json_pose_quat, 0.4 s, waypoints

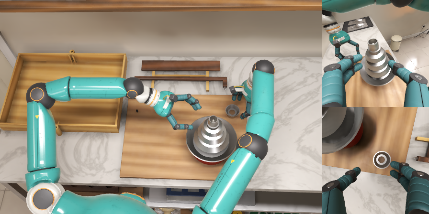R 645 -282 964, -11 21 -97, 90 43 -1, 67, tips 0 -43 145, 12 42 146, -12 41 146. L 478 -132 1110, 5 -84 -53, -99 5 -17, 58, tips 0 38 145, 12 -37 146, -12 -38 147. Base. Camera -143 -283 2282, 46 20 -86, 28 -96 -7
{"right": {"position": [0.645, -0.282, 0.964], "rotation": [0.104, -0.531, -0.839, -0.061], "gripper": 0.067, "thumb": [0.000, -0.043, 0.145], "index": [0.012, 0.042, 0.146], "middle": [-0.012, 0.041, 0.146]}, "left": {"position": [0.478, -0.132, 1.110], "rotation": [0.295, 0.575, -0.660, 0.383], "gripper": 0.058, "thumb": [0.000, 0.038, 0.145], "index": [0.012, -0.037, 0.146], "middle": [-0.012, -0.038, 0.147]}, "base": [0.000, 0.000, 0.000]}

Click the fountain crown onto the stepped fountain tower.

{"right": {"position": [0.659, -0.273, 0.950], "rotation": [0.092, -0.543, -0.833, -0.061], "gripper": 0.068, "middle": [-0.012, 0.042, 0.146]}, "left": {"position": [0.474, -0.075, 1.096], "rotation": [0.299, 0.576, -0.659, 0.380], "index": [0.012, -0.038, 0.146], "middle": [-0.012, -0.037, 0.147]}, "base": [0.000, 0.001, 0.000]}
